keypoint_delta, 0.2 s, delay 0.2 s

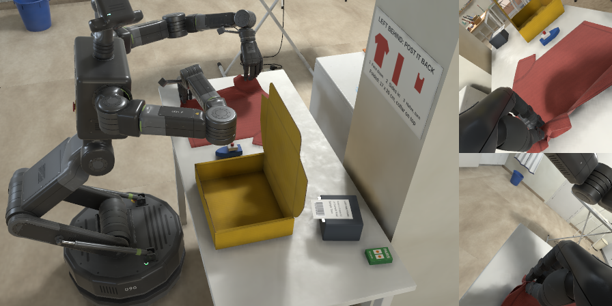R -176 1139 1617, -4 99 12, -25 -13 96, 0, tips 15 38 125, 22 51 126, 3 48 125, -13 47 122, -28 49 109. L 71 1102 1716, -1 100 3, -25 -3 97, 0, tips 14 -40 125, 22 -51 126, 5 -52 125, -12 -47 122, -27 -49 110. Base. Camera 1187, 0 66 75, 100 0 0

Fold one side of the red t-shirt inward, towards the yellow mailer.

R505499478496497519496494518t505539478i496476488m502491495r500500500l500501500 L509490461497498513498500513t506460477i497524488m500512494r500499500l500500500 B500500500
